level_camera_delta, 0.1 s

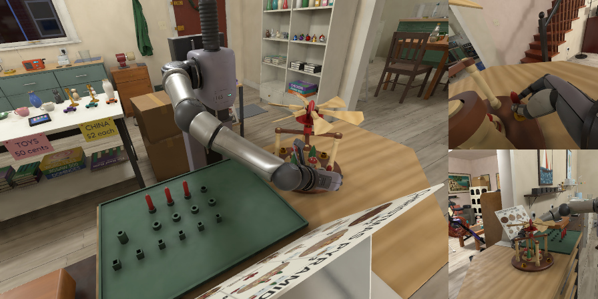R 284 425 493, 39 48 78, 87 7 -48, 4, tips 12 26 105, 13 48 106, 5 37 58, -8 35 51. Base. Camera 485, -4 54 84, 100 7 0

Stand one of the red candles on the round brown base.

R500501500500500500496t500502499i500498499m500500500r500500500 B500500500
